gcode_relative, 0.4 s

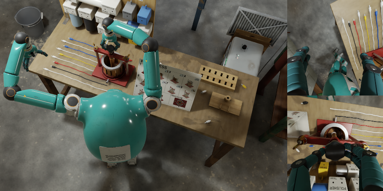R 449 7 301, -1 3 -100, 27 96 3, 44, tips 0 -33 145, 12 28 146, -12 29 146. L 360 469 315, 1 0 -100, 64 -77 1, 126, tips 0 75 145, 12 -74 147, -12 -74 147. Base. Camera -621 -98 1771, 44 -5 -90, -7 -100 3

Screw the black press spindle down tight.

T1 G91 G1 X0.0 Y0.0 Z0.0 A0.0 B0.0 C0.0 S50.9
T1 M100 (thumb) 0.0 -34.1 10.6
T1 M100 (index) 0.0 27.9 8.1
T1 M100 (middle) 0.0 29.5 8.1
